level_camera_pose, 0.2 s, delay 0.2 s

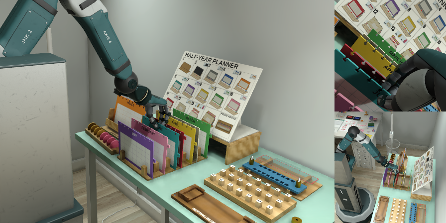R -10 453 1113, 15 98 12, 76 -19 62, 8, tips 15 35 124, 21 59 125, 4 59 125. Base. Camera 603, 2 34 94, 100 -5 0
R498613528515598512576481562008t500500500i500500500m500500500 B500500500

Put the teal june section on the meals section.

R497615528515598512576481562008
